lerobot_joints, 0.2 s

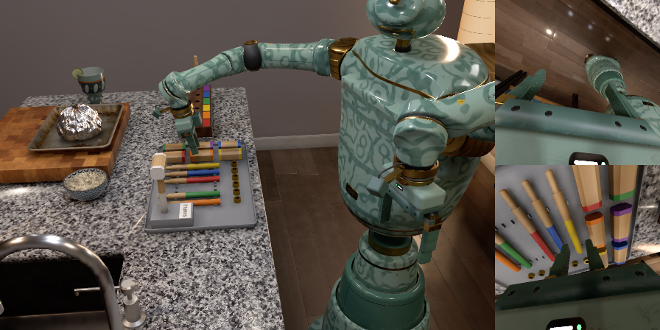R joints 84 54 -85 78 130 -117 84, 482 -386 81, -21 1 -98, -34 -94 6, 30. L joints 18 135 -13 127 152 -81 42, 297 402 273, 0 0 -100, 0 -100 0, 110. Torso joints 386. Base. Camera 776 964 837, -28 -81 -52, -94 34 -2
{"right_j1.pos": 83.7, "right_j2.pos": 54.4, "right_j3.pos": -85.1, "right_j4.pos": 78.4, "right_j5.pos": 129.7, "right_j6.pos": -117.5, "right_j7.pos": 83.7, "right_grip.pos": 27, "left_j1.pos": 18.0, "left_j2.pos": 135.0, "left_j3.pos": -13.4, "left_j4.pos": 126.9, "left_j5.pos": 152.4, "left_j6.pos": -81.4, "left_j7.pos": 41.7, "left_grip.pos": 100, "t1.pos": 386.3, "forward.pos": 0.0, "left.pos": 0.0, "turn_left.pos": 0.0}

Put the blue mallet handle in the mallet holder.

{"right_j1.pos": 82.2, "right_j2.pos": 47.0, "right_j3.pos": -85.6, "right_j4.pos": 69.1, "right_j5.pos": 135.1, "right_j6.pos": -119.7, "right_j7.pos": 80.2, "right_grip.pos": 27, "left_j1.pos": 18.1, "left_j2.pos": 135.0, "left_j3.pos": -13.4, "left_j4.pos": 127.0, "left_j5.pos": 152.5, "left_j6.pos": -81.4, "left_j7.pos": 41.6, "left_grip.pos": 100, "t1.pos": 386.2, "forward.pos": -0.1, "left.pos": 0.2, "turn_left.pos": 0.0}
